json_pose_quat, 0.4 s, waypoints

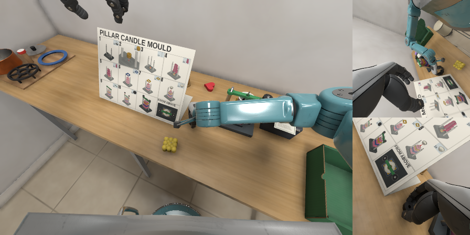R 486 -57 16, 0 0 -100, 100 5 0, 22, tips 16 27 124, 22 65 125, 4 64 125. L 451 152 419, 46 -3 -89, 7 100 0, 54, tips 15 -12 124, 21 -81 125, 4 -82 125. Base. Head 2 54. Camera 145 2 521, 58 2 -81, 3 -100 0
{"right": {"position": [0.486, -0.057, 0.016], "rotation": [0.001, 0.690, 0.723, 0.002], "gripper": 0.022, "thumb": [0.016, 0.027, 0.124], "index": [0.022, 0.065, 0.125], "middle": [0.004, 0.064, 0.125]}, "left": {"position": [0.451, 0.152, 0.419], "rotation": [0.236, 0.035, 0.971, -0.007], "gripper": 0.054, "thumb": [0.015, -0.012, 0.124], "index": [0.021, -0.081, 0.125], "middle": [0.004, -0.082, 0.125]}, "base": [0.000, 0.000, 0.000], "head": [0.028, 0.951]}

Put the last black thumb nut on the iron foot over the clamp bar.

{"right": {"position": [0.486, -0.057, 0.029], "gripper": 0.008, "thumb": [0.016, 0.040, 0.121], "index": [0.021, 0.056, 0.123], "middle": [0.005, 0.059, 0.123]}, "left": {"thumb": [0.015, -0.013, 0.124], "index": [0.021, -0.080, 0.125], "middle": [0.004, -0.081, 0.125]}}
